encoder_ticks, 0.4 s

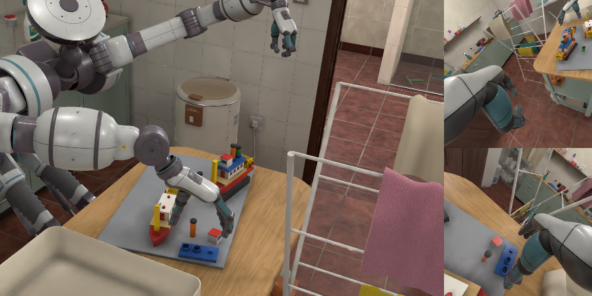R joints -23 123 60 95 93 -49 21, 855 -335 105, 2 0 -100, 96 29 2, 116, tips 22 -10 153, 30 126 155, 6 126 154. L joints 152 70 -86 84 -73 83 163, 744 499 306, 0 0 -100, -82 57 0, 13, tips 24 -35 133, 26 -81 135, 9 -54 93. Torso joints 271. Camera 1316 -1270 891, -36 80 -48, 90 44 7
1781,3445,2731,3124,3103,1494,2286,116,22,-10,153,30,126,155,6,126,154,3775,2845,1070,2999,1222,2992,3900,13,24,-35,133,26,-81,135,9,-54,93,271

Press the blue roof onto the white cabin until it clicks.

1748,3440,2715,3137,3060,1544,2305,116,22,-10,153,29,126,155,5,126,154,3776,2845,1071,2998,1223,2994,3900,13,24,-35,133,26,-81,135,9,-54,93,270
